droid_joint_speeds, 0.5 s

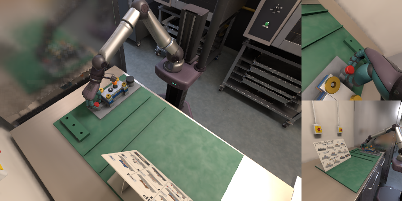R joints 50 39 46 89 -21 28 -14, 631 -117 77, 0 0 -100, 98 18 0, 29, tips 14 23 125, 24 67 125, 7 68 125, -10 43 56, -22 41 51. Torso joints 594. Base. Camera 849 449 817, -47 -38 -79, -65 76 2

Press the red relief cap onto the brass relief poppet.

[0.31, -0.23, 0.29, -0.01, 0.16, 0.29, -0.11, 0.55, 0.001, -0.001, 0.000, 0.000, 0.008, 0.000, 0.000, 0.006, 0.000, 0.000, -0.003, 0.010, 0.000, -0.003, 0.010, 0.000, 0.000, 0.000, 0.000]
